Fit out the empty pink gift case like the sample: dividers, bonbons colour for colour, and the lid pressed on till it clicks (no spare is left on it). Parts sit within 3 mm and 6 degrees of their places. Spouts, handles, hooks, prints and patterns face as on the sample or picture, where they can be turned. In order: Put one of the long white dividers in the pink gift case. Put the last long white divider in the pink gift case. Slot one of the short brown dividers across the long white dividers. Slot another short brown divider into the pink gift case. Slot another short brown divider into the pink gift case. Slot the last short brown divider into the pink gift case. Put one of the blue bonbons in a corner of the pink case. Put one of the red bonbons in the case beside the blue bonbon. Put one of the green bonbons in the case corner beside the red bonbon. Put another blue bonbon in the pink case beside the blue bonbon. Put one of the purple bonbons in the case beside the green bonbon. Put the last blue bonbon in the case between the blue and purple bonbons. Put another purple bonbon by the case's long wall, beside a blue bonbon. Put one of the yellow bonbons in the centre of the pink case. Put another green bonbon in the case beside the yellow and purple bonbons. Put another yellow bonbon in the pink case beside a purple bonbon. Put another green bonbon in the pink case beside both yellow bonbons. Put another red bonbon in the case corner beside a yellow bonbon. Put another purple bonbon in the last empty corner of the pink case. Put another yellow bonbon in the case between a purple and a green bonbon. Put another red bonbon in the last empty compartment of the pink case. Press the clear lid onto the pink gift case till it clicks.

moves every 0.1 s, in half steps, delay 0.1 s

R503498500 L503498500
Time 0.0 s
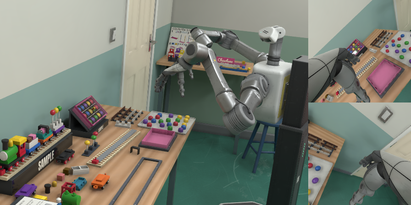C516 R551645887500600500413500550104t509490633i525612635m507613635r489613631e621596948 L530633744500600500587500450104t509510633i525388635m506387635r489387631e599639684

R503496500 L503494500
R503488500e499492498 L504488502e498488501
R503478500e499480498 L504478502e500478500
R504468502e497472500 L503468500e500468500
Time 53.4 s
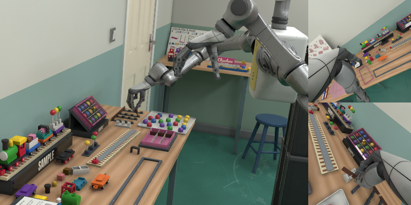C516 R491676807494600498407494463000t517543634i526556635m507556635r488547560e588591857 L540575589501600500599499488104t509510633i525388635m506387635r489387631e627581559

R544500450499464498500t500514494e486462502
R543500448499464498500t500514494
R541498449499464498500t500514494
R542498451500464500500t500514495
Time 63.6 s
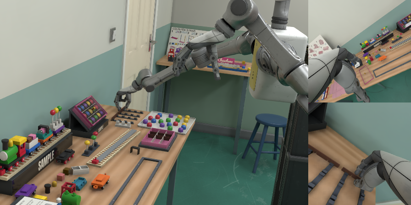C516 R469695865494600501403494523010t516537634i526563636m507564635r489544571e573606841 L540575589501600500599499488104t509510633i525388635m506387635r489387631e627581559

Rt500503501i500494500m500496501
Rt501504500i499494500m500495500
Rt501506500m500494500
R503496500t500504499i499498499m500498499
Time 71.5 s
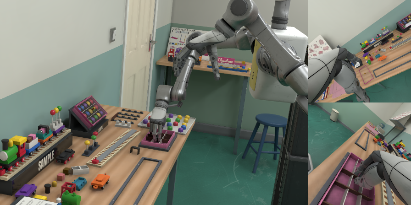C516 R520695758498600491472491404002t517540634i527558635m507560636r489546560e565590841 L540575589501600500599500488104t509510633i525388635m506387635r489387631e627582559

Rt499496500r500499507
Rt500499500r500500507
Rr500499506
hold
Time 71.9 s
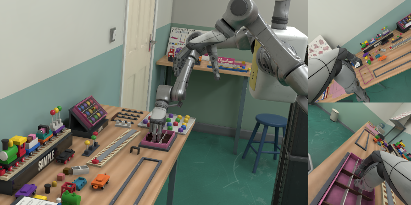C516 R520695758498600491472491404013t516536634i526565636m507565636r489545568e565590841 L540575589501600500599499488104t509510633i525388635m506387635r489387631e627582559

R503488500500504500500t500498500i500502500m500503500
R503472500502510499500r500500501
R503454503499518498500
R498438507500528500500t500499500i500501500
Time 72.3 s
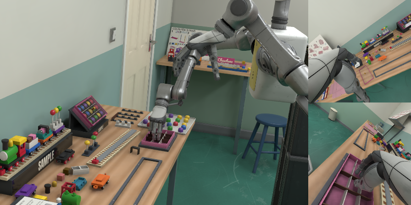C516 R520691758498600492467492406017t516534634i526567636m507568636r489544571e571593845 L540575589501600500599499488104t509510633i525388635m506387635r489387631e627582559

R487442522500534500500
R476456539500534500500
R463474552500534500500
R454488563500536500500
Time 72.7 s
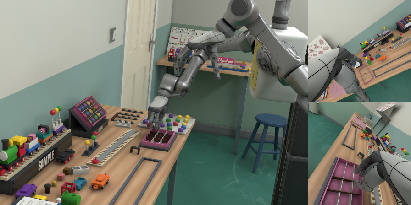C516 R516680764497600493445492417018t516534634i526568636m507568636r489544571e582597851 L541575589500600500599500488104t509510633i525388635m506387635r489387631e627582559

R449498572501536502500
R448500575501536502500
R449500572501534502500
R449500572501534502500
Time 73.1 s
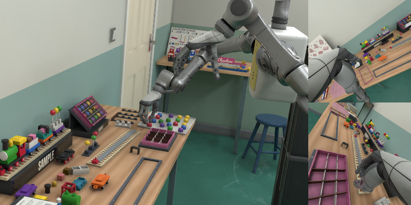C516 R504680779496600494424493435018t516534634i526568636m507568636r489544571e587599853 L540575589501600500599499488104t509510633i525388635m506387635r489387631e627582559

R449500572501536502500
R449500572500536500500
R450500571501536502500
R449500572503536500500
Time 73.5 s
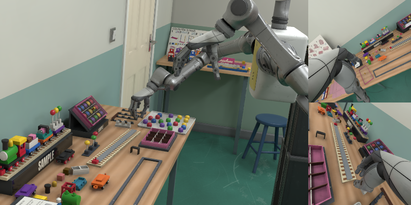C516 R492680795495600496410493457018t516534634i526568636m507568636r489544571e588603852 L540575589501600500599500488104t509510633i525388635m506387635r489387631e627582559

R447498571503534500500
R446498569501534502500
R446500572501536502500
R449500572503536500500
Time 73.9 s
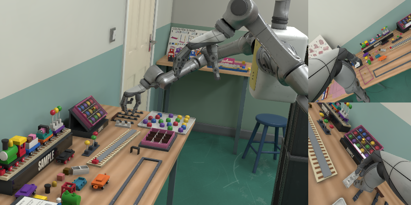C516 R480680811494600498402494483018t516534634i526568636m507568636r489544571e585606849 L540575589500600500599500488104t509510633i525388635m506387635r489387631e627582559

R447498571503536500500e469510476
R447498571501534502500e464508473
R451504566501534502500e464514467
R455514559503532500500
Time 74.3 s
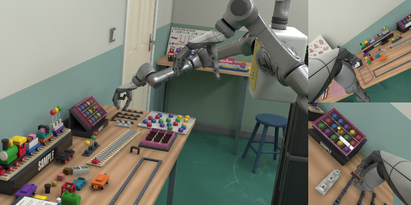C516 R468680827495600499401495509018t516534634i526568636m507568636r489544571e578608844 L540575589500600500599500488104t509510633i525388635m506387635r489387631e627582559

R468526543503522500500
R484532521503510500500
R495524507
R501510502
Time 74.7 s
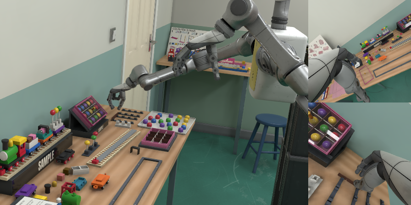C516 R462686834495600501403495523018t516534634i526568636m507568636r489544571e574612838 L540575589501600500599499488104t509510633i525388635m506387635r489387631e627582559

hold
hold
hold
hold
